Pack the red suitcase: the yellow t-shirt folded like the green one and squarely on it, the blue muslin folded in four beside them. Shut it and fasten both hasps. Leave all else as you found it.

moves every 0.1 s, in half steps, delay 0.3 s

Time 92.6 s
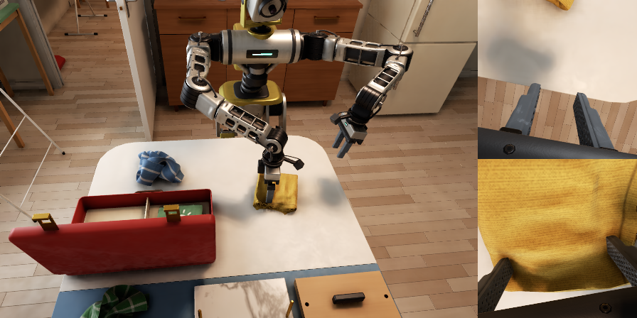C543 R535704438500600503493503400109e473629467 L593676457481598498489500599040e645619517

R500502502500530500500
R500502502500530500500
R500502502500532500500e498496500
R500502502500534500500
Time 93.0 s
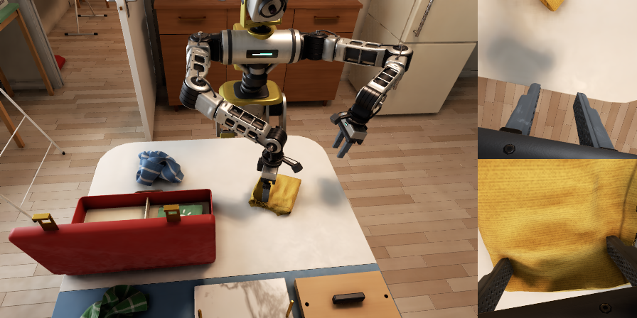C543 R535704438501600503471503404109e473629467 L593676457481598498489500599040e645619517

R500502502500534500500
R500502502500534500500
R500502502500534500500
R500502502500534500500e500492500
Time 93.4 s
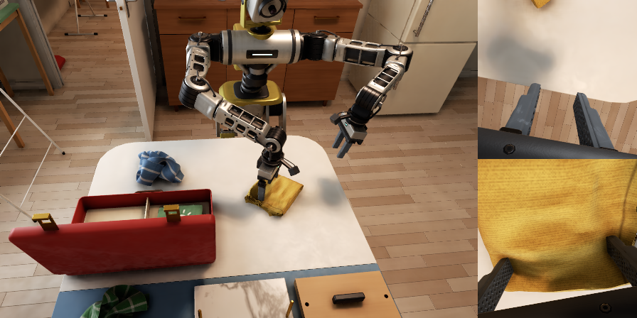C543 R535704439501600502447503415109e472628467 L593676457481598498489500599040e645619517

R500502502500534500500
R500502502500536500500
R500504502500536500500
R500502502500536498500
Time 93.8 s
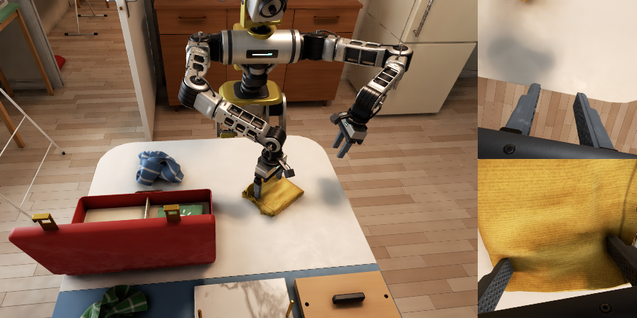C543 R535704439502600502427502431109e472627467 L593676457481598498489500599040e645618517

R498502502500536498500
R498502502500536500500
R500502502500536500500
R500502502500536500500e502492498
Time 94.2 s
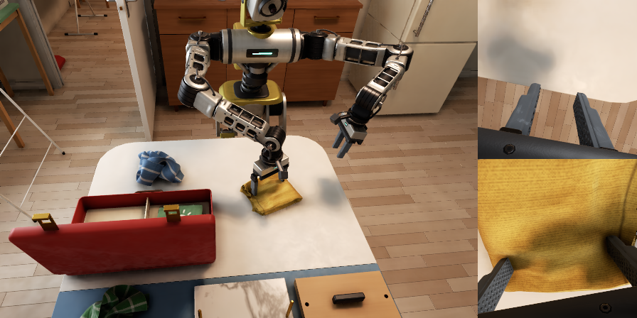C543 R535704440503600501413503450109e471627467 L593676457481598498489500599040e645618517

R500502502500538500500
R500502502500538500500
R498502502500536500500
R498502502500536500500
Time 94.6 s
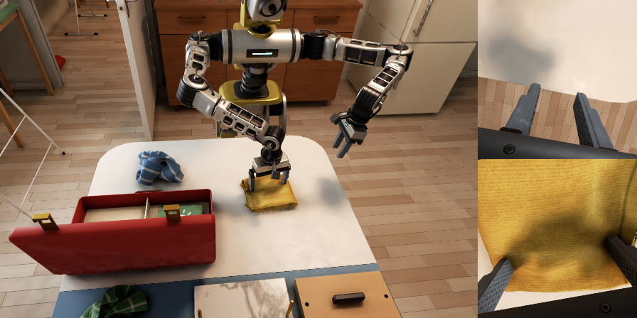C543 R535704440503600501403503475109e471626467 L593676457481598498489500599040e645619517

R500502502500538500500
R500502502500538500500
R500502502500536500500
R500502502500536498500e502490500
